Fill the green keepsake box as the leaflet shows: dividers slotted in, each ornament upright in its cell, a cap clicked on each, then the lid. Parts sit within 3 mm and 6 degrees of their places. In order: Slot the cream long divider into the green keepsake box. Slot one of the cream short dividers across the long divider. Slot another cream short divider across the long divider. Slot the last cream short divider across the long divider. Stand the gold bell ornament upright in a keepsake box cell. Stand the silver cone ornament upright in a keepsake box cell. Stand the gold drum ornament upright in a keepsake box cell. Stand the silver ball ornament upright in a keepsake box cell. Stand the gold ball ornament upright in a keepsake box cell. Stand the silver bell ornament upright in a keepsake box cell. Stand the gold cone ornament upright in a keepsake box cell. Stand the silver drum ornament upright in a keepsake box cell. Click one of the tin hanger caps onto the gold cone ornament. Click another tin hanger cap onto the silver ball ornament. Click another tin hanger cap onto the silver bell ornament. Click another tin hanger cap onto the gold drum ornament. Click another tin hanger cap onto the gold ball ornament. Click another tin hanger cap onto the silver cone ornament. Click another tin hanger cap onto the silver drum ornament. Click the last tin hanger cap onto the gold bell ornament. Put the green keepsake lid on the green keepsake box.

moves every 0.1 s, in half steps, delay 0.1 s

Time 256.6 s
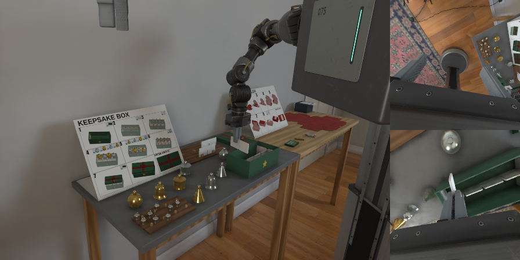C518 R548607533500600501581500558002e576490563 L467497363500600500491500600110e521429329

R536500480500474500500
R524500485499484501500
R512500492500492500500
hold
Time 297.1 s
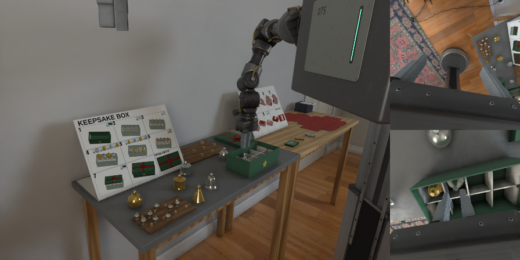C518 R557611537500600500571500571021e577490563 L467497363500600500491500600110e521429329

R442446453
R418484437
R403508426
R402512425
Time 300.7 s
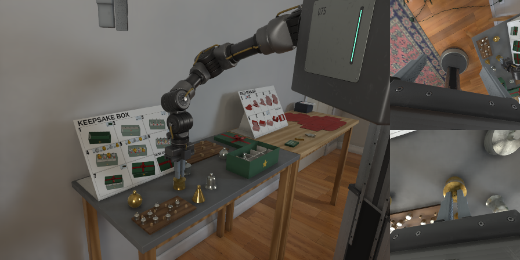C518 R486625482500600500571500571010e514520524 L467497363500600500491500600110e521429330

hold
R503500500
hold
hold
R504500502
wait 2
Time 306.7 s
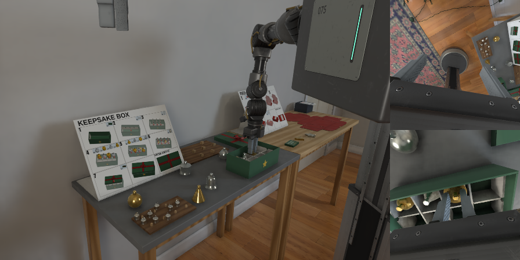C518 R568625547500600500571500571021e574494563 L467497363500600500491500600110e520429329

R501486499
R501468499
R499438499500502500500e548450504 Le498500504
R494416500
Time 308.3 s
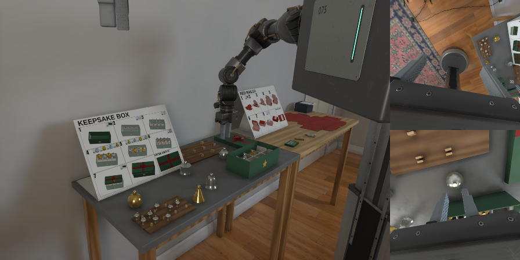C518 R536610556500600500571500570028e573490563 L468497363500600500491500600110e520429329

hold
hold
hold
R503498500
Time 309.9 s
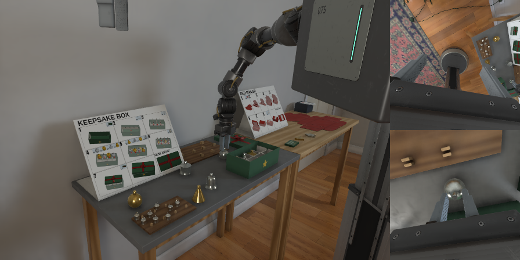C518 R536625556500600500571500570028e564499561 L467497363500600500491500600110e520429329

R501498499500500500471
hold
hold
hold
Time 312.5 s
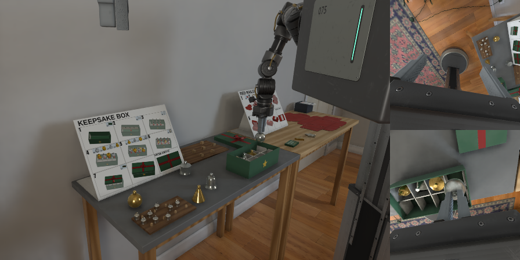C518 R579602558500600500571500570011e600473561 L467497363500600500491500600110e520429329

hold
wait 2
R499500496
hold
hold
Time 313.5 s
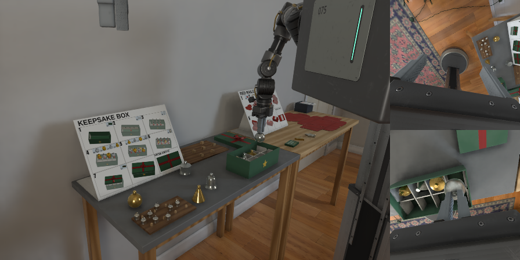C518 R579602557500600500571500570011e600473561 L467497363500600500491500600110e520429329

R501520501
R501540501
R500560500
R499572499e418554512
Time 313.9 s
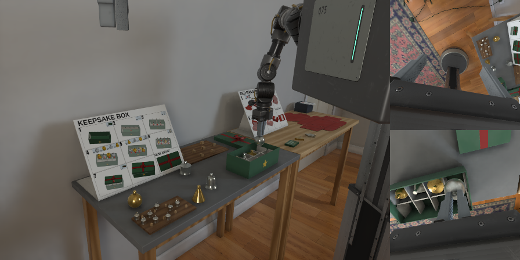C518 R579608558500600500571500570011e596476562 L467497363500600500491500600110e520429329

R499572499e408562507
R501562499e421558503
R501546499
R503526497
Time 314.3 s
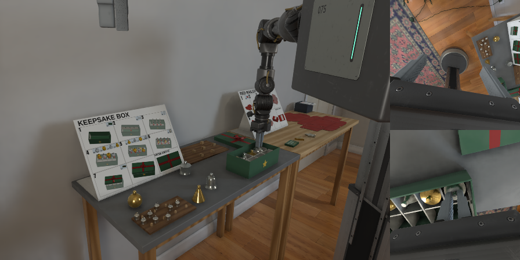C518 R579622558500600500571500570011e580488563 L467497363500600500491500600110e520429329

hold
R503500497500500500514
R501500499500500500510
hold
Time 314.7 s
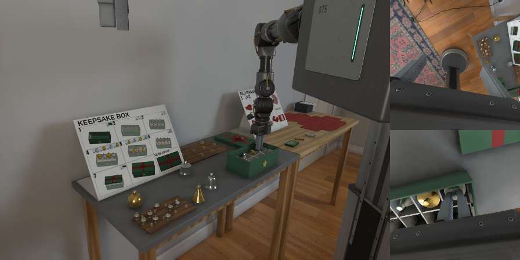C518 R579624558500600500571500570011e577491563 L468497363500600500491500600110e520429329

hold
R501500499
hold
hold
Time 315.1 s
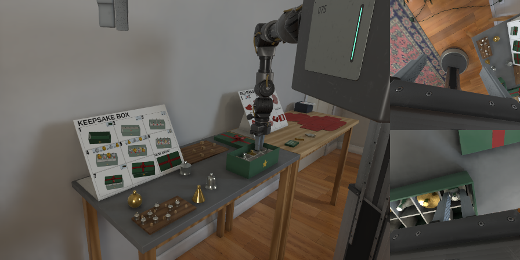C518 R579624558500600500571500570021e577492563 L467497363500600500491500600110e520429329

hold
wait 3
R500484497
R500466497e518468502 Le501500501
R501436499
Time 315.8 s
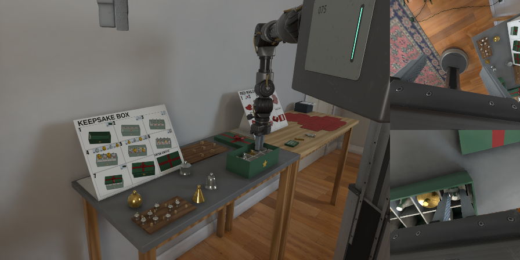C518 R579624558500600500571500570021e577491563 L467497363500600500491500600110e520429329

R500414497
R482402484
R463410466500500500507
R438446443
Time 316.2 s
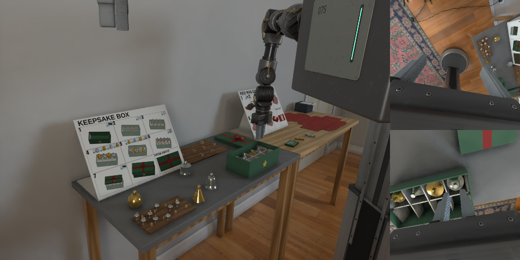C518 R578608557500600500571500570021e587476563 L467497363500600500491500600110e520429329

R416482428
R405504419
R405508419
R408508419
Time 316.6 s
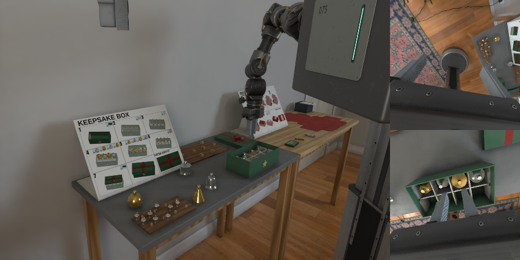C518 R565601546500600500571500570028e585476563 L468497362499600500491500600110e520429329

R408506419
R408506419
R406506415
R405506417
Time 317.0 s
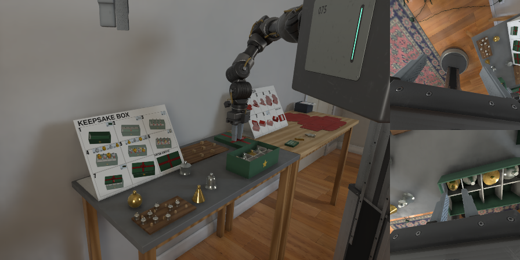C518 R544603529500600500571500570028e572489563 L468497363499600500491500600110e520429329

R408506419
R408506419e399564460
R408506419e397556452
R408506419e396546445
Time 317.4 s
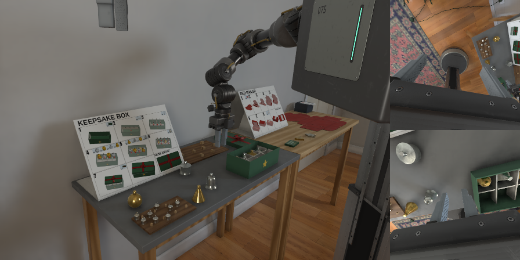C518 R525604512500600500571500570028e553504557 L467497363500600500491500600110e520429329

R408506419e400542438
R408506419
R410506420
R409506418e408516422
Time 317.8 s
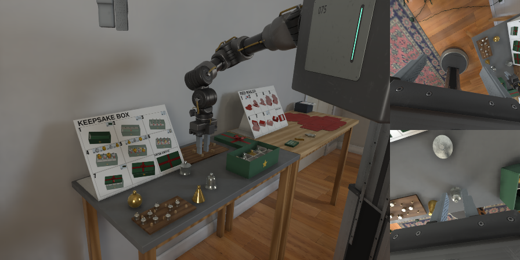C518 R508606499500600500571500570028e533513545 L467497363500600500491500600110e520429329

R409506421e410502420
R408504419e412492412
R410506422e423496410
R408504419e429500405
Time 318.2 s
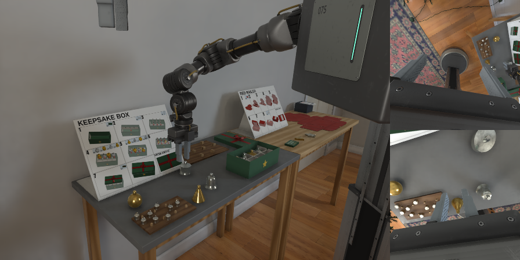C518 R487607481500600500571500570028e515515528 L467497363500600500491500600110e520429329

R409506421
R408504419
R409504421
R415504424
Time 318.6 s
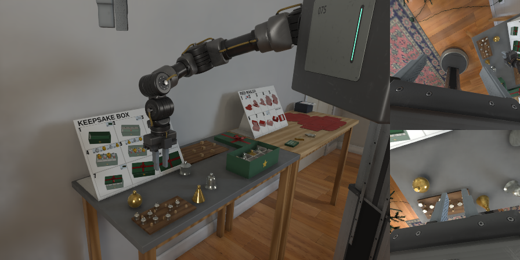C518 R470609467501600500571499570028e502515508 L467497363500600500491500600110e521429329

R426506433
R444504449
R464500468
R485500487
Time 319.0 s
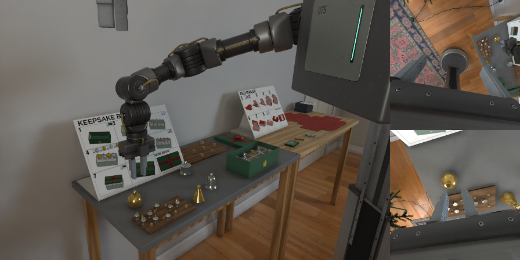C518 R452610451501600500571499570028e494516486 L467497363500600500491500600110e521429329

hold
R501500501
hold
hold
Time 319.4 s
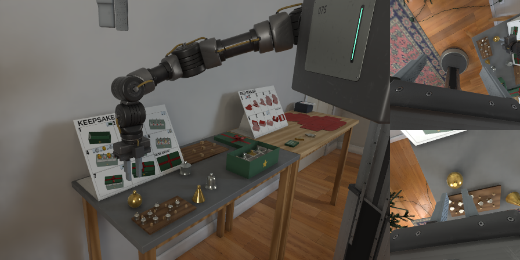C518 R450610450500600500571500570028e494515483 L467497363500600500491500600110e521429329

R501514499
R501530501
R503554503
R501566501
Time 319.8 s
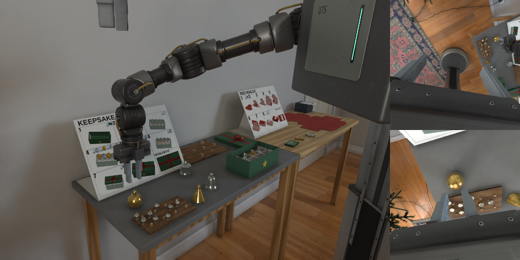C518 R450613450500600500571500570028e494517481 L467497363500600500491500600110e520429329

R503560500
R500538497
R500518500
hold
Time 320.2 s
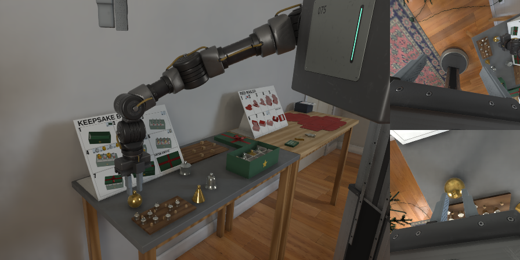C518 R450624450500600500571500570028e496524475 L467497363500600500491500600110e520429329

hold
R503498500500500500472
hold
R501500499
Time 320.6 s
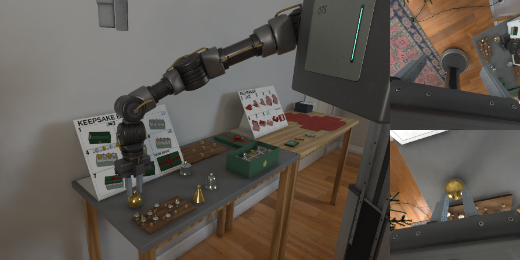C518 R450625450500600500571500570028e496524475 L467497363500600500491500600110e520429329

hold
hold
hold
hold
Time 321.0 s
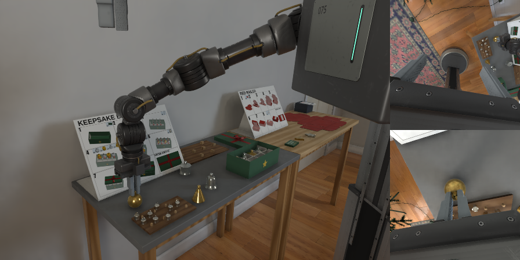C518 R450625450500600500571500570010e496524474 L467497363500600500491500600110e520429329

hold
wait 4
R503498500
hold
hold
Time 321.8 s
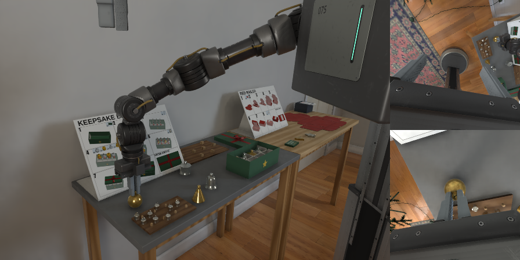C518 R450625450500600500571500570010e496524474 L467497363500600500491500600110e520429329

hold
R503484500
R506468503
R517442512
R533422521
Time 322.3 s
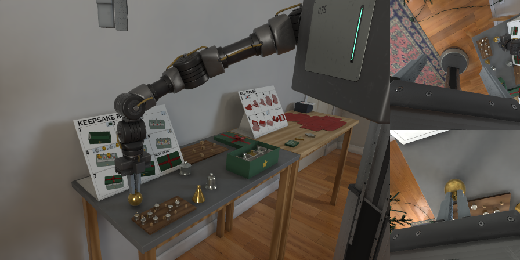C518 R450622450500600500571500570010e496523477 L467497363500600500491500600110e520429329

R557418537
R579432549e519456617
R594454559e528458614
R604472564e536472606
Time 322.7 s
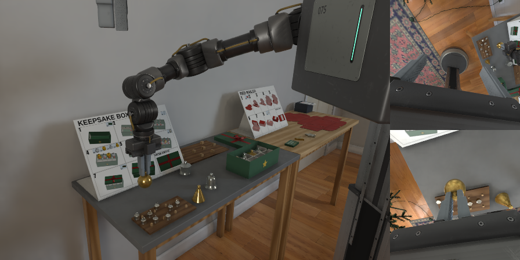C518 R460608457499600500571500570010e497515498 L467497363500600500491500600110e520429329

R608488565e548492600
R608494565e555496596
R608498568e560496592
R608498568
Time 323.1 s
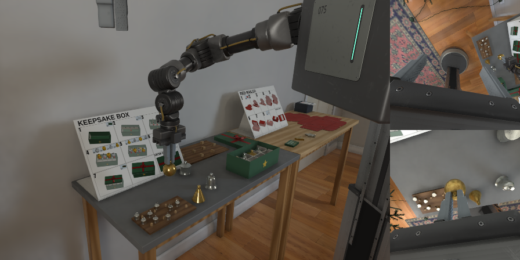C518 R480604470499600500571500570010e506511519 L467497363500600500491500600110e520429329

R607498567
R607496564
R604498564
R606498565
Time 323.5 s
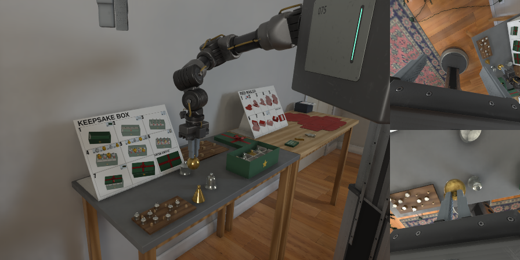C518 R502603483500600500571500570010e520510535 L467497363500600500491500600110e520429329

R604498564
R606498565
R607498567
R607496567
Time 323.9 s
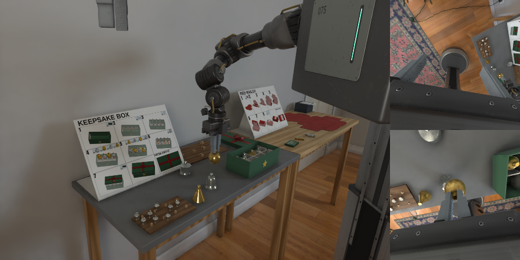C518 R523603496500600500571500570010e537508549 L467497363500600500491500600110e520429329

R606496565
R604496564
R603496562
R604496564
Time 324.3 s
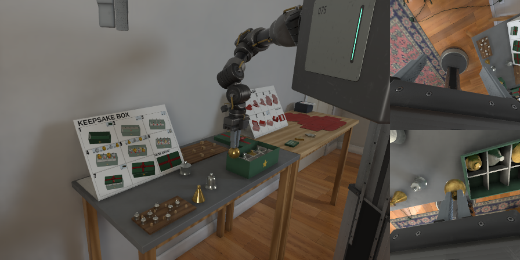C518 R544603510500600500571500570010e560499560 L467497363500600500491500600110e520429329

R599496561
R589496556
R565496540
R543498525
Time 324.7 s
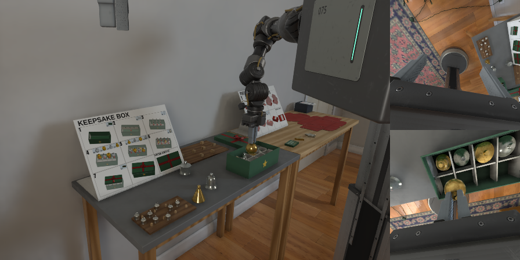C518 R563602522500600500571500570010e578486563 L468497363500600500491500600110e520429329

R520498509
R506500503
hold
R501500499
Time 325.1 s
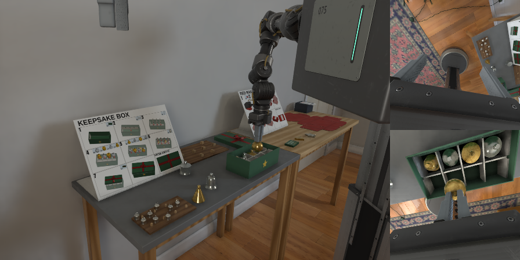C518 R569602526500600500571500570010e582482563 L467497363500600500491500600110e520429329

hold
hold
hold
R499498496
hold
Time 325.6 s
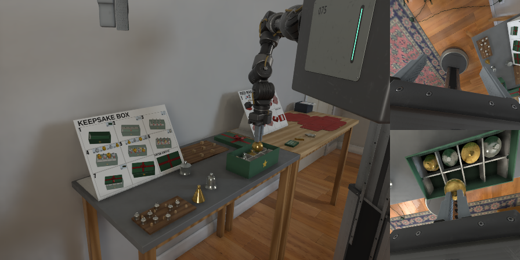C518 R569602526500600500571500570010e582482563 L467497363500600500491500600110e520429329

hold
hold
R501514499
R501532501
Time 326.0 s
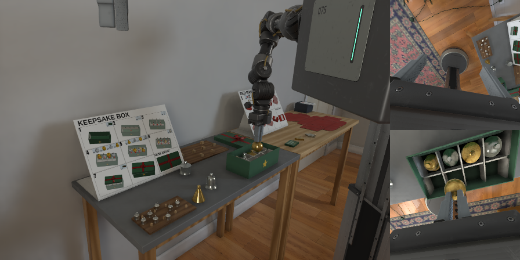C518 R569602526500600500571500570010e582482563 L467497363500600500491500600110e520429329

R501554501
R500566500
R500574497
R501570499
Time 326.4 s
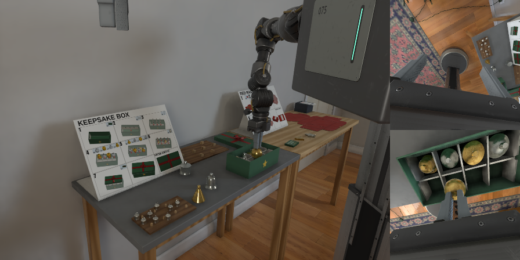C518 R569612526500600500571500570010e576490563 L467497363500600500491500600110e520429329

R501554499
R501536499
R500516497
R500504497499500501514
